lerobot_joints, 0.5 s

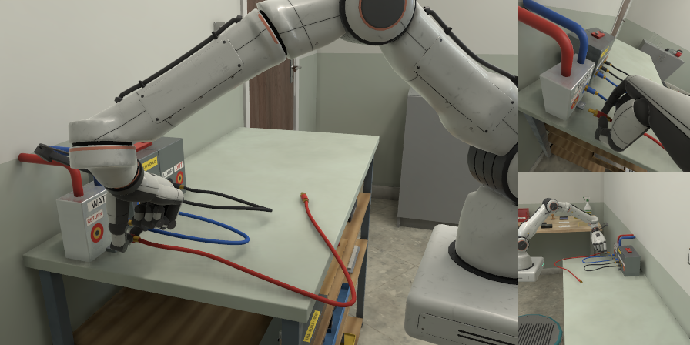R joints -36 42 79 -69 89 113, 678 243 42, 24 -2 -97, 15 -99 6, 0, tips 25 52 154, 26 80 156, 9 64 89, -15 61 80, -31 60 72. Torso joints 490. Base. Camera 95 817 442, 45 -83 -32, -88 -47 -2
{"j1.pos": -36.1, "j2.pos": 41.6, "j3.pos": 79.0, "j4.pos": -69.3, "j5.pos": 89.0, "j6.pos": 113.1, "grip.pos": 0, "thumb_x.pos": 24.9, "thumb_y.pos": 51.6, "thumb_z.pos": 153.9, "index_x.pos": 26.1, "index_y.pos": 79.8, "index_z.pos": 156.1, "middle_x.pos": 9.5, "middle_y.pos": 64.1, "middle_z.pos": 89.0, "ring_x.pos": -14.5, "ring_y.pos": 61.2, "ring_z.pos": 79.7, "little_x.pos": -31.2, "little_y.pos": 59.6, "little_z.pos": 72.5, "t1.pos": 490.0, "forward.pos": 0.0, "left.pos": 0.0, "turn_left.pos": 0.0}

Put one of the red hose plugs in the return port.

{"j1.pos": -34.6, "j2.pos": 46.4, "j3.pos": 70.8, "j4.pos": -69.9, "j5.pos": 91.0, "j6.pos": 109.0, "grip.pos": 0, "thumb_x.pos": 30.3, "thumb_y.pos": 79.7, "thumb_z.pos": 137.8, "index_x.pos": 32.2, "index_y.pos": 53.1, "index_z.pos": 138.3, "middle_x.pos": 9.5, "middle_y.pos": 64.1, "middle_z.pos": 88.9, "ring_x.pos": -14.8, "ring_y.pos": 61.6, "ring_z.pos": 79.4, "little_x.pos": -30.5, "little_y.pos": 59.5, "little_z.pos": 72.4, "t1.pos": 490.1, "forward.pos": 0.0, "left.pos": 0.0, "turn_left.pos": 0.0}
